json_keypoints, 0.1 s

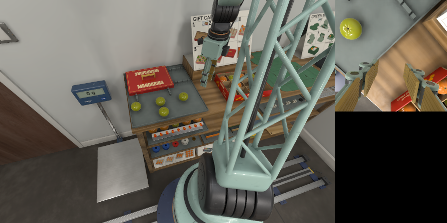R 475 -347 116, 0 -2 -100, 40 -92 1, 58. Camera 44 172 640, 53 -32 -79, -52 -86 0
{"arm": {"points": [475.6, -345.2, 235.7, 459.7, -311.4, 115.2, 490.7, -383.2, 116.3]}}

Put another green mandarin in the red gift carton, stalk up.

{"arm": {"points": [481.0, -314.8, 235.7, 460.0, -281.6, 115.8, 501.8, -347.7, 115.7]}}
